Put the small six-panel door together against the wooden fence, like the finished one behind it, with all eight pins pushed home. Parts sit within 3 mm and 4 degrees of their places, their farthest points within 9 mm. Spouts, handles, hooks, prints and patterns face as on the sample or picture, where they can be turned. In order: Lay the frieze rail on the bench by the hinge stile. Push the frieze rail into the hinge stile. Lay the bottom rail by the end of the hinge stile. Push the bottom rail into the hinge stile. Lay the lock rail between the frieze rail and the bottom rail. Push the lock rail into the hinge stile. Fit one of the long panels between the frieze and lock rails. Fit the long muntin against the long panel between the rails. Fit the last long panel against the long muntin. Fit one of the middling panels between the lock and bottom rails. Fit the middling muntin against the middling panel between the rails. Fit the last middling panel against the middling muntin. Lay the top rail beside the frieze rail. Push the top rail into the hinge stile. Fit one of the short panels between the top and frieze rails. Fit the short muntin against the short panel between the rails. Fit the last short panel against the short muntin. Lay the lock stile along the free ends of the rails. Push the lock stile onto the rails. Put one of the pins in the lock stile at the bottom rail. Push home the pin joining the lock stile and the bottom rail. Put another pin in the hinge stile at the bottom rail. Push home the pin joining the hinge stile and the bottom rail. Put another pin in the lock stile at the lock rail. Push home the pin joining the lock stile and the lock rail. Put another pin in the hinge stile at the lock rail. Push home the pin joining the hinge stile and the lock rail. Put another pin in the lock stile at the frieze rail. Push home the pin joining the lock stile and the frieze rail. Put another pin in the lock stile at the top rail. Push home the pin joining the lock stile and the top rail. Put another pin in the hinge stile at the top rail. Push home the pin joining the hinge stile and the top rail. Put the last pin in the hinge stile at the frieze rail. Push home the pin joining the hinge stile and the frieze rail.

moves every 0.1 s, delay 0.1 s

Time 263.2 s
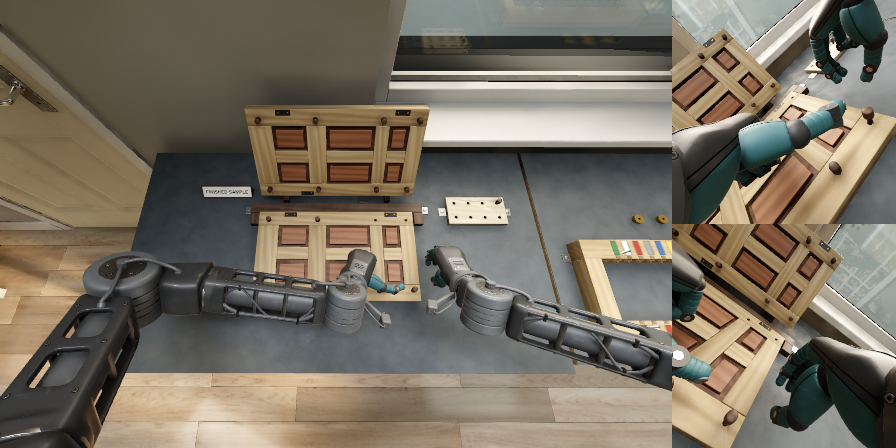C569 R561677290500600500501500600027t515526624i524567625m506568625r490540566e634592226 L517682286500600500463500407000t609459566i520458564m506459564r490462558e415617268 E500569

R539500537 L553500486500509500500e546505504
R539500536 L551500487500509500500e544504501
R540500536 L546500488500508500500e539502499
R539499536 L535500490500506500500e530501498
R538500536 L524500494500504499500e520500498
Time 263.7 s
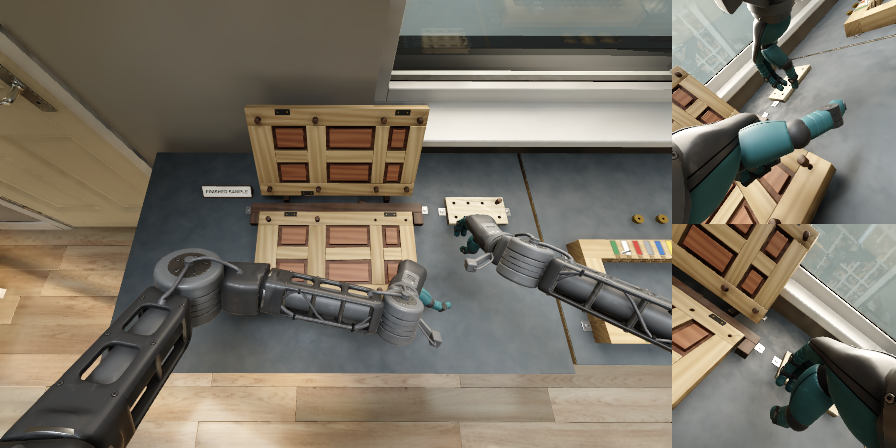C569 R582677309500600500501500600027t515526624i524567625m506568625r490540566e636585225 L543682279499600500449500414000t609459566i520458564m506459564r490462558e439619270 E500569

R538500536 L512500497500503499500
R538500536
R538500536 L499500500500500500500
R539500536
R538500536
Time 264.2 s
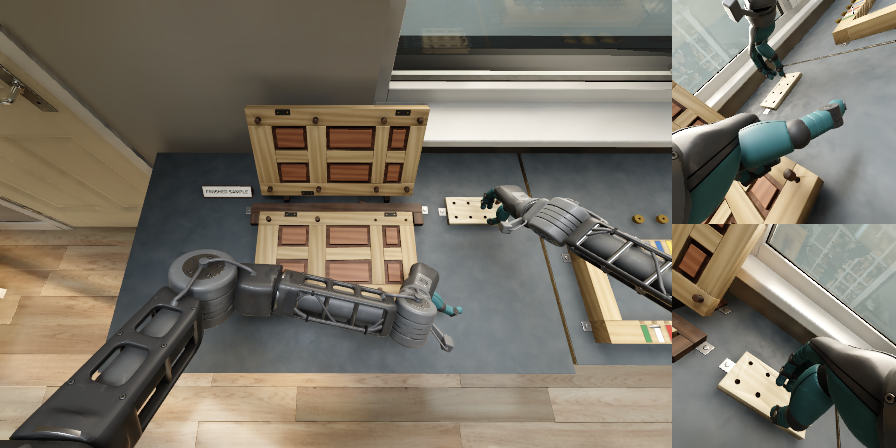C569 R603677328500600500501500600027t515526624i524567625m506568625r490540566e635585230 L548682277500600500446500416000t609459566i520458564m506459564r490462558e444619269 E500569

R536503534
R526514524
R514524513
R505525504
R501520501
